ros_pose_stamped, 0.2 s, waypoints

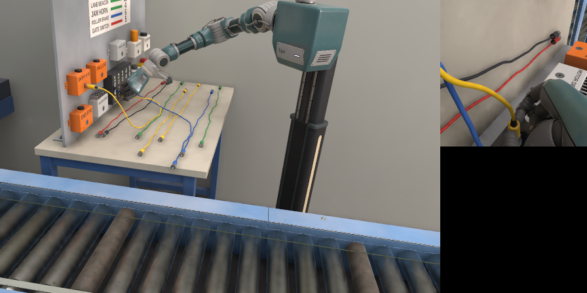R 489 -543 916, 46 -64 -62, 60 73 -32, 2, tips 20 36 106, 18 61 107, 7 45 63, -10 43 56, -22 42 51. Base. Camera 1139 989 1486, -56 -71 -43, -81 58 9
pose: {position: {x: 0.4891, y: -0.5429, z: 0.9163}, orientation: {x: 0.238, y: 0.867, z: -0.276, w: 0.341}}
gripper: {position: 0.0023}
thumb: {thumb_x: 0.0196, thumb_y: 0.0358, thumb_z: 0.1062}
index: {index_x: 0.0184, index_y: 0.0610, index_z: 0.1074}
middle: {middle_x: 0.0068, middle_y: 0.0454, middle_z: 0.0628}
ring: {ring_x: -0.0105, ring_y: 0.0429, ring_z: 0.0557}
little: {little_x: -0.0221, little_y: 0.0417, little_z: 0.0508}
base: {forward: 0.0000, left: 0.0000, turn_left: 0.000}

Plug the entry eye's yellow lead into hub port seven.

pose: {position: {x: 0.4932, y: -0.5512, z: 0.9180}, orientation: {x: 0.239, y: 0.865, z: -0.277, w: 0.342}}
gripper: {position: 0.0000}
thumb: {thumb_x: 0.0206, thumb_y: 0.0639, thumb_z: 0.0822}
index: {index_x: 0.0253, index_y: 0.0312, index_z: 0.0839}
middle: {middle_x: 0.0068, middle_y: 0.0454, middle_z: 0.0627}
ring: {ring_x: -0.0107, ring_y: 0.0432, ring_z: 0.0553}
little: {little_x: -0.0214, little_y: 0.0409, little_z: 0.0516}
